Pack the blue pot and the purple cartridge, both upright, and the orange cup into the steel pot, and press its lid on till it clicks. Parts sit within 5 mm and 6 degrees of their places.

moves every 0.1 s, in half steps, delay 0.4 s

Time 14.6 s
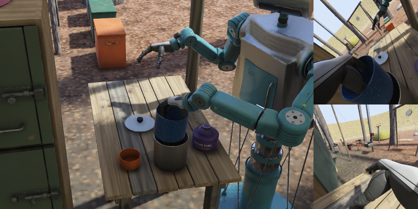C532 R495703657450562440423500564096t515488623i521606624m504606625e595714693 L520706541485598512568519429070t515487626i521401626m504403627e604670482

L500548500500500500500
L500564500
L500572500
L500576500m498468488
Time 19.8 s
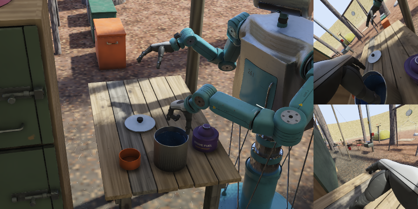C532 R495703657450562439423500564096t515488623i521606624m504606625e595714693 L527714548492599507569511428055t515502624i515407625m506456574e603671483

L567528551495500494500t499499500i500501499
L536542528496502495500t499493500i501508496m500500498
L513538510t500498500i500500499m501500500
L502520501500500497500t501492496i501505498m500500498
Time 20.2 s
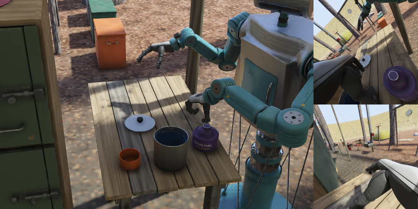C532 R495703657450562439423500564096t515488623i521606624m504606625e595714693 L546715562496600503570505428031t517485610i516422609m506456574e605671482

Lt500502498i499497501m500500501
hold
hold
L500508500i500499500
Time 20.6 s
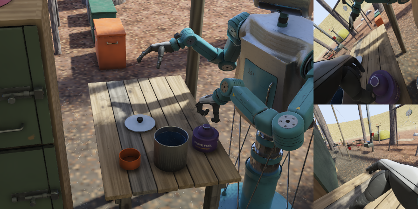C532 R495703657450562440423500564096t515488623i521606624m504606625e595714693 L556722568500600500569500428024t516481608i517427607m506456573e604676485

L498524499
L498536499499500502500
L498540499
L500538500
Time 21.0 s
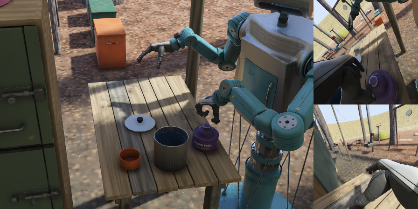C532 R495703657450562439423500564096t515488623i521606624m504606625e595714693 L556723569501600500569500428027t516482606i516424608m506456574e604677485

L500534500
L500522500
L502510501
hold
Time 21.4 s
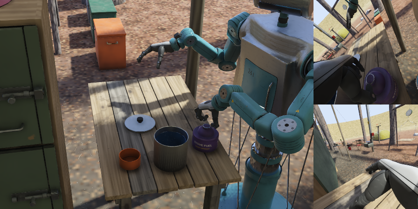C532 R495703657450562440423500564096t515488623i521606624m504606625e595714693 L556729568500600500569500428027t516482606i516424607m506456574e605680486

hold
hold
Lt501494500i501506500
L498500499t501489500i501511500
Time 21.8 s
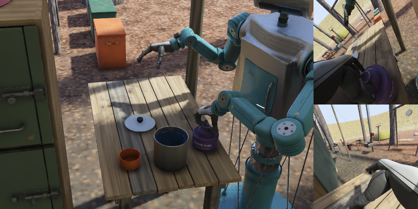C532 R495703657450562440423500564096t515488623i521606624m504606625e595714693 L556734568500600500569500428027t516482606i516424607m506456574e606683487

Lt501489500i501511500
L498500499501500498500i500498500
L500502500t500502499i500502499
Lt501495497i502510495m500500497
Lt501487494i503519491
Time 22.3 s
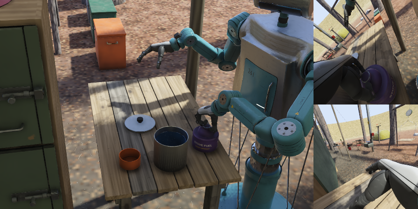C532 R495703657450562439423500564096t515488623i521606624m504606625e595714693 L555734568500600500569500428017t516476606i517431607m506456574e606683487

Lt501484494i503517492m500500497
Lt502480492i504520491m500500497
Lm500500497
L500500500t503480491m500500497
